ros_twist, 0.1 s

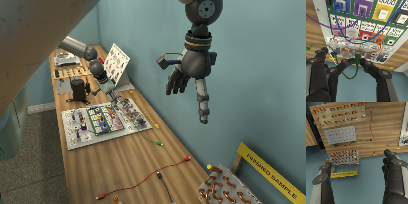R 540 -146 522, 0 0 -100, 0 100 0, 126, tips 0 -75 145, 23 74 147, 0 74 147, -23 74 147. L 474 510 156, 37 2 -93, -16 99 -4, 9, tips 0 15 144, 23 -77 145, 0 -11 146, -23 -83 144. Base. Camera 262 -539 807, 34 78 -53, 93 -38 5

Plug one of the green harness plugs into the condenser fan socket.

right_twist: {linear: {x: 0.000, y: 0.000, z: 0.000}, angular: {x: 0.00, y: 0.00, z: 0.00}}
right_gripper: {position: 0.126}
right_thumb: {thumb_x: 0.000, thumb_y: 0.000, thumb_z: 0.000}
right_index: {index_x: 0.000, index_y: 0.000, index_z: 0.000}
right_middle: {middle_x: 0.000, middle_y: 0.000, middle_z: 0.000}
right_ring: {ring_x: 0.000, ring_y: 0.000, ring_z: 0.000}
left_twist: {linear: {x: 0.110, y: 0.197, z: -0.056}, angular: {x: 0.04, y: -0.36, z: -0.20}}
left_gripper: {position: 0.000}
left_thumb: {thumb_x: 0.000, thumb_y: -0.023, thumb_z: -0.026}
left_index: {index_x: 0.000, index_y: 0.000, index_z: 0.000}
left_middle: {middle_x: 0.000, middle_y: 0.019, middle_z: -0.050}
left_ring: {ring_x: 0.000, ring_y: 0.000, ring_z: 0.000}
cmd_vel: {linear: {x: 0.000, y: 0.000}, angular: {z: 0.00}}
